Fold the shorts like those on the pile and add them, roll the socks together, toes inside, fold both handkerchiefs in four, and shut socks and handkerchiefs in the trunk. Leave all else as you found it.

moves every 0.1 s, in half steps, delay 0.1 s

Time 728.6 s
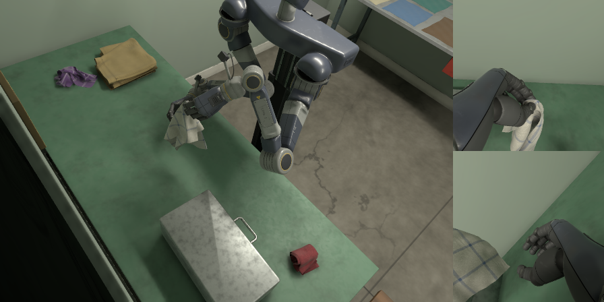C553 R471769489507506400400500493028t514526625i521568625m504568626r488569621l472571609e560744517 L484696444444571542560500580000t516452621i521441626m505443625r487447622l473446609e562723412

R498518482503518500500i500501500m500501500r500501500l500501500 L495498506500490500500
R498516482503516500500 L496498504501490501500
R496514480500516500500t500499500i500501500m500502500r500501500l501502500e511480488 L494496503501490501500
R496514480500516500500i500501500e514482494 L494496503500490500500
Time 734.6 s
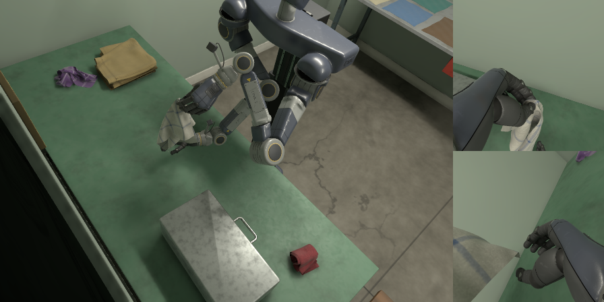C553 R462775454443493418418500557038t515521625i521573625m503573626r487574622l473575609e565734510 L478694444432569524532500595000t516452621i521441626m505443625r487447622l473446609e552714413

R499474499486504509500
R500476500486504509500
R501476501485502511500
R501478501488500510500
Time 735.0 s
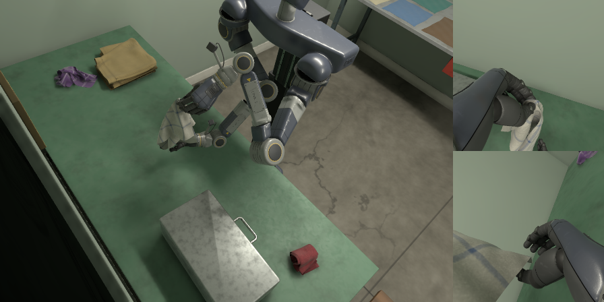C553 R462769454442480421420500559038t515521625i521573625m503573626r487574622l473575609e563734509 L478694444432569524532500595000t516452621i521441626m505443625r487447622l473446609e552714413

R500486503492500506500
hold
R500498503
hold
Rt500502500m501499500r500497500l500498500
Rt501506499i500497500m501498499
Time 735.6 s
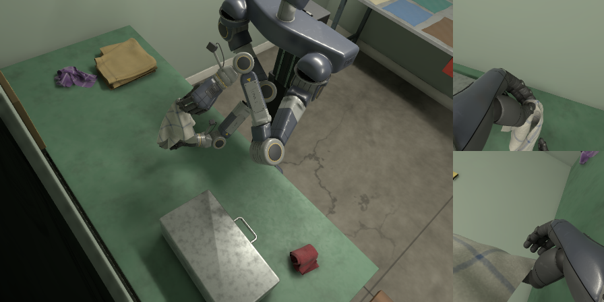C553 R462766454443474422420500559038t515521625i521573625m504573626r487574622l473575609e562735509 L478694444432569524532500595000t516452621i521441626m505443625r487447622l473446609e552714413

Rt500505500i500496500m500496500r500497500l500497500
R501500501t500505499i500497499m500498499r500497500l500497500
Rt501512497i500494499m500496499l500497500
Rt500502500i500499500m500499500r500498500
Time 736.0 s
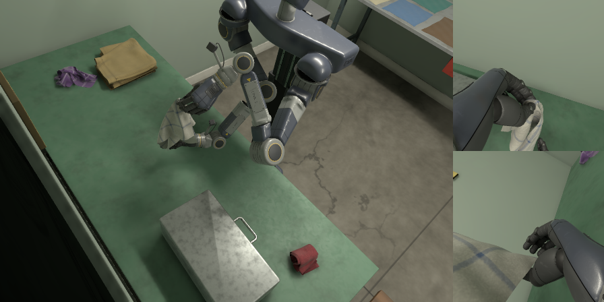C553 R462766454443474422420500559028t515527624i521569625m504570625r487570622l472572609e562735509 L478694444432569524532500595000t516452621i521441626m505443625r487447622l473446609e552714413

Rt500505499i500496500m500498500r500495500l500495500
Rt499494502i500501501m500499501r500496500l500496500
Rt500505499i500496500m500498500r500496500l500496500
R501498501t500497501i500499500m500497500r500501500l500501500
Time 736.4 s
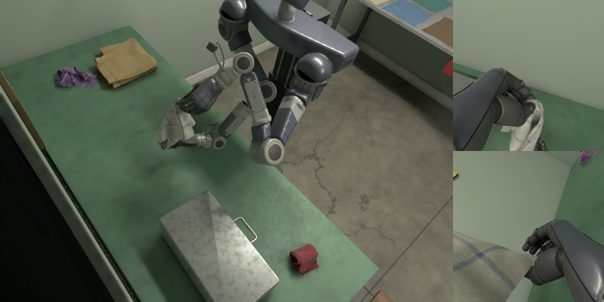C553 R462766454443474422420500559022t515530624i521567625m504568625r487565622l472567609e562735509 L478694444432569524532500595000t516452621i521441626m505443625r487447622l473446609e552714413

Rt500503499i500497499m500499499r500497500l500497500
Rt501510497i500494498m500497499r500496500l500496500
Rt500500501i500500501m500500501
Rt500505499i500498500m500498500
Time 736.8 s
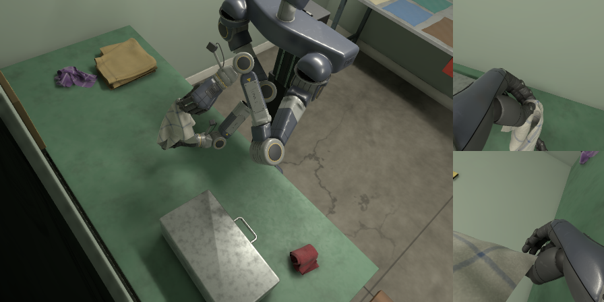C553 R462766453443474422420500559012t516537622i521561624m504565624r487562622l472563609e562735509 L478694444432569524532500595000t516452621i521441626m505443625r487447622l473446609e552714413

Rt499494502i500501501m500498501r500502500l500502500
Rt500501500i500498500m500499500r500498500l500498500
Rt501508498i500495499m500497499
Rt502520493i499489497m500495498r500496500l500497500
Rt502523490i499488495m500493497l500498500
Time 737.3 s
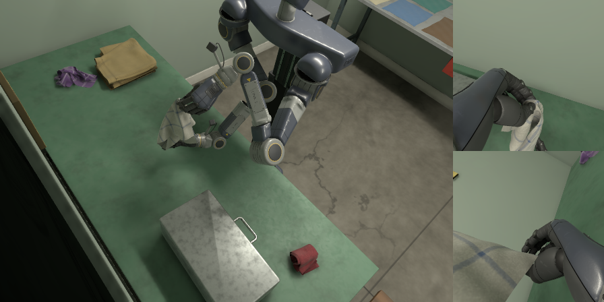C553 R462766453443474422420500559010t516536623i521560625m504563625r487560622l472562609e562735509 L478694444432569524532500595000t516452621i521441626m505443625r487447622l473446609e552714413

R503498503t502518492i499490496m500494498r500498500l500498500
Ri500489496
Rt503515493i500488496r500499500
Rt503516492i500486495m500496499r500498500l501498500
